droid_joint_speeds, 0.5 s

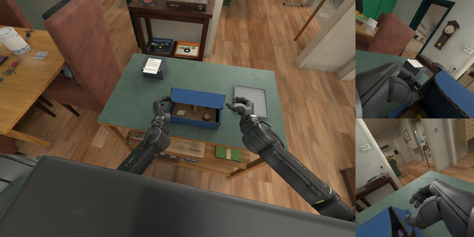R joints 10 44 -42 127 -13 -55 135, 496 -131 156, 58 67 -46, 74 -68 -6, 23, tips 13 22 104, 20 57 105, 5 57 105, -8 33 54, -18 33 49. L joints -13 12 -26 117 -56 -44 142, 483 121 122, 85 -46 -27, -48 -88 0, 2, tips 14 -32 105, 20 -47 105, 5 -46 106, -8 -35 49, -18 -34 44. Torso joints 776. Base. Camera 116 13 629, 49 10 -87, 20 -98 0

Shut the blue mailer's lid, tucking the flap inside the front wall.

[0.76, 0.19, -0.31, -0.33, 1.36, 0.17, -0.83, 0.72, 0.000, 0.000, 0.000, 0.000, 0.000, 0.000, 0.000, 0.000, 0.000, 0.000, 0.000, 0.003, 0.000, 0.000, 0.000, 0.00, 0.00, 0.00, -0.01, -0.01, 0.01, 0.01, 1.00, 0.000, 0.000, 0.000, 0.000, 0.000, 0.000, 0.000, 0.000, 0.000, 0.000, 0.000, 0.000, 0.000, 0.000, 0.000, 0.001, 0.000, 0.000, 0.000]
